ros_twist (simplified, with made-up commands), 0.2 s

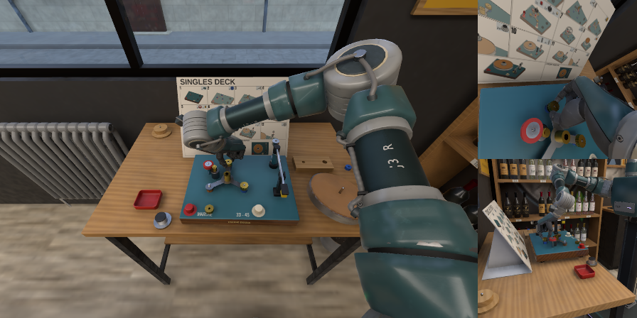R 567 -105 884, -1 0 -100, 55 -84 0, 10, tips 14 30 124, 15 64 125, 7 45 63, -10 42 57, -22 41 51. Base. Camera 132 -23 1346, 68 -18 -71, -26 -97 0

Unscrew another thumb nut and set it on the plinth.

twist: {linear: {x: 0.003, y: -0.002, z: -0.003}, angular: {x: -0.01, y: 0.01, z: 2.06}}
gripper: {position: 0.000}
thumb: {thumb_x: 0.000, thumb_y: 0.000, thumb_z: 0.000}
index: {index_x: 0.000, index_y: 0.000, index_z: 0.000}
middle: {middle_x: 0.000, middle_y: 0.000, middle_z: 0.000}
ring: {ring_x: 0.002, ring_y: 0.009, ring_z: -0.004}
little: {little_x: 0.000, little_y: 0.000, little_z: 0.000}
cmd_vel: {linear: {x: 0.000, y: 0.000}, angular: {z: 0.00}}
